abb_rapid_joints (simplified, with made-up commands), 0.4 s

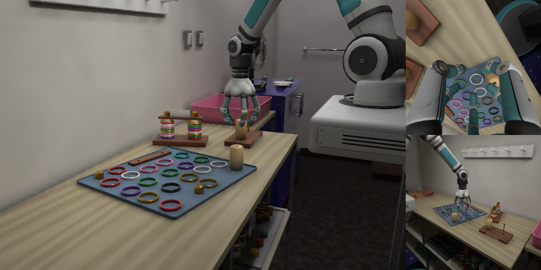R joints 25 23 118 0 39 -115, 476 -199 155, 0 -1 -100, 0 100 -1, 57, tips 0 -37 147, 35 -11 146, 21 30 147, -21 30 147, -35 -11 146. Torso joints 741. Base. Camera 36 965 443, 43 -86 -27, -89 -45 0
MoveAbsJ [25.4,23.1,117.9,-0.5,38.7,-115.0], v10, fine, tool0;
g_MoveTo 57.2;
Set_thumb [0.0,-36.6,146.8];
Set_index [34.7,-11.3,146.5];
Set_middle [21.4,29.7,146.9];
Set_ring [-21.2,29.8,146.6];
Set_little [-34.7,-11.3,146.4];
Set_torso [740.7];
Set_base [0.0,0.0,0.0];

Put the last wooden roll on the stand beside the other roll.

MoveAbsJ [17.9,20.5,126.8,-0.1,32.7,-107.8], v300, fine, tool0;
g_MoveTo 57.1;
Set_index [35.1,-11.3,146.5];
Set_middle [21.2,29.6,147.0];
Set_ring [-21.5,30.1,146.7];
Set_little [-35.0,-11.6,146.5];
Set_base [0.0,-0.1,0.0];
